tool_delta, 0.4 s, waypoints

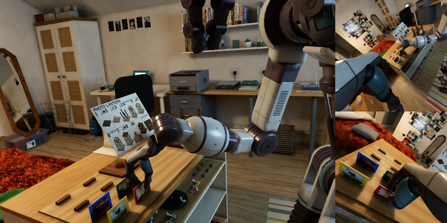R -141 501 873, 0 100 0, -88 0 48, 22, tips 22 37 154, 34 80 155, 9 79 155. L 94 -4 292, 0 100 0, 59 0 -81, 119, tips 22 14 152, 30 -130 154, 6 -130 154. Base. Camera 568, -2 25 97, 100 8 0

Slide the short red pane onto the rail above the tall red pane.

R500499518500500499499t500500500i500500500m499500500 L500500500 B500500500
